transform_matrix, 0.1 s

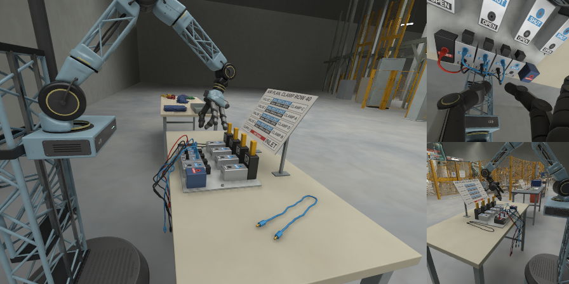R 607 85 1077, -39 -24 -89, 36 -93 10, 26, tips 0 -26 176, 30 125 157, 0 24 178, -30 125 157. Base. Camera 417 -839 1309, 24 92 -32, 97 -23 5
matrix: 0.848 0.355 -0.393 0.607 0.276 -0.929 -0.245 0.085 -0.452 0.099 -0.886 1.077; gripper: 0.026; thumb: 0.000 -0.026 0.176; index: 0.030 0.125 0.157; middle: 0.000 0.024 0.178; ring: -0.030 0.125 0.157
base: 0.000 0.000 0.000

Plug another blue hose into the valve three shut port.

matrix: 0.881 0.286 -0.377 0.606 0.227 -0.954 -0.195 0.051 -0.415 0.086 -0.905 1.044; middle: 0.000 0.023 0.178
